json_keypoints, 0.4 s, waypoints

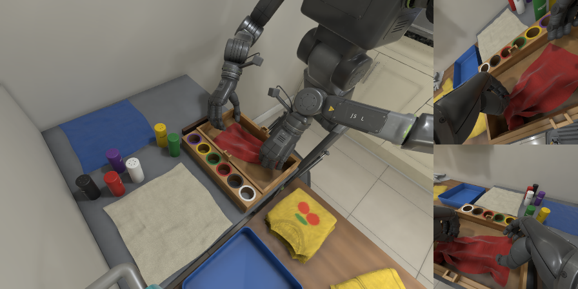R 423 30 86, -9 49 -86, 98 17 -1, 50, tips 14 15 124, 21 79 125, 4 79 125, -13 80 122, -28 81 110. L 374 185 45, -16 -6 -98, -96 -23 17, 0, tips 15 -47 121, 17 -59 126, 4 -53 124, -12 -51 122, -28 -53 109. Base. Camera 755 425 608, -37 -50 -78, -86 50 8
{"right": {"points": [434.3, -29.4, 189.8, 388.9, 23.7, 86.2, 457.4, 35.8, 85.8], "thumb": [14.4, 14.6, 124.3], "index": [21.2, 79.0, 125.2], "middle": [3.8, 79.4, 125.3], "ring": [-12.8, 80.1, 121.9], "little": [-27.8, 81.4, 109.5]}, "left": {"points": [393.3, 192.0, 163.2, 364.1, 182.9, 46.8, 383.3, 187.4, 43.3], "thumb": [14.9, -47.1, 120.7], "index": [17.1, -58.8, 125.7], "middle": [3.6, -53.4, 123.6], "ring": [-12.4, -51.2, 122.1], "little": [-28.1, -53.0, 109.4]}, "base": [0.0, 0.0, 0.000]}

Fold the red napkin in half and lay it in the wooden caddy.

{"right": {"points": [434.3, -29.5, 189.8, 388.7, 23.6, 86.2, 457.5, 35.8, 85.8], "thumb": [14.5, 14.4, 124.3], "index": [21.1, 78.4, 125.2], "middle": [3.8, 79.5, 125.3], "ring": [-12.8, 80.3, 122.0], "little": [-27.0, 81.2, 109.5]}, "left": {"points": [387.2, 197.5, 189.0, 364.4, 184.5, 71.4, 383.9, 188.6, 68.9], "thumb": [18.7, -68.2, 109.4], "index": [19.6, -38.8, 117.5], "middle": [4.7, -48.5, 121.5], "ring": [-12.4, -51.8, 122.1], "little": [-28.0, -52.9, 109.4]}}
